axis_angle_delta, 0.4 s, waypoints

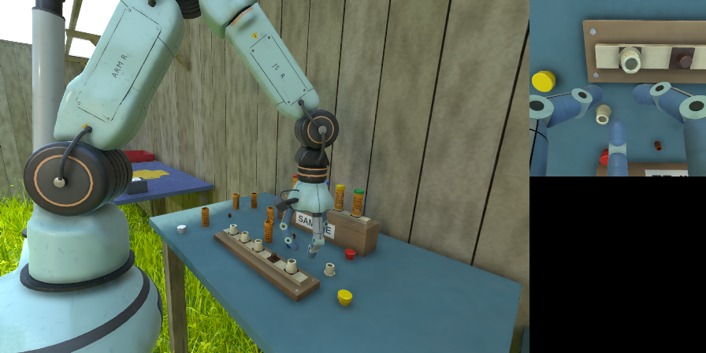R 331 -215 82, -1 0 -100, 49 87 -1, 32, tips 0 -24 146, 21 12 146, -21 12 146. Base. Camera -57 -517 346, 64 74 -22, 76 -65 2

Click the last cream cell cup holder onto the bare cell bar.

position: 5.5 -2.1 -2.7; rotation: 0.17 0.66 0.73 0.1; gripper: 3.2; thumb: 0.0 0.0 0.0; index: 0.0 0.1 0.0; middle: 0.0 0.0 0.0
base: 0.0 0.0 0.0
